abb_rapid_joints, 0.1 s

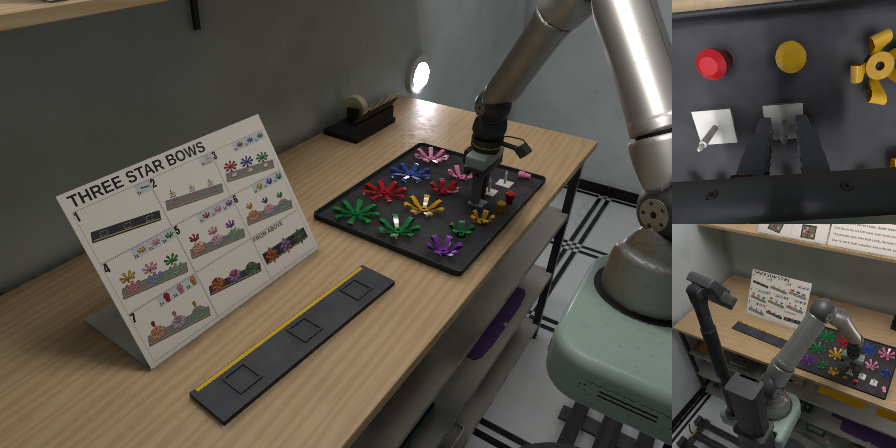R joints 34 34 3 115 -3 31 -28, 434 -246 825, 0 -1 -100, 2 100 -1, 20. Torso joints 495. Camera 50 863 1455, 49 -68 -53, -81 -59 0
MoveAbsJ [34.1,34.4,2.7,114.6,-3.4,30.8,-28.0], vmax, fine, tool0;
g_MoveTo 20.3;
Set_torso [494.6];

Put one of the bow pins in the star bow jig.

MoveAbsJ [34.1,34.3,2.7,114.6,-3.4,30.9,-28.0], vmax, fine, tool0;
g_MoveTo 0.3;
